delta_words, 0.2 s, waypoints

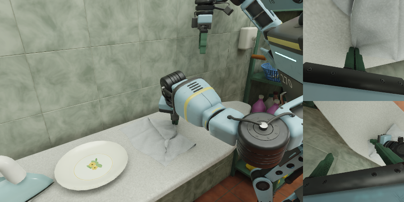R 197 115 782, 0 100 0, -19 0 -98, 110. L 86 392 691, 9 92 39, -95 -4 30, 2. Camera 1287, -1 40 92, 100 3 0

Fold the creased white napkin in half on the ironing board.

R left 1 L left 11 up 6 near 3 ccw 3 close 1
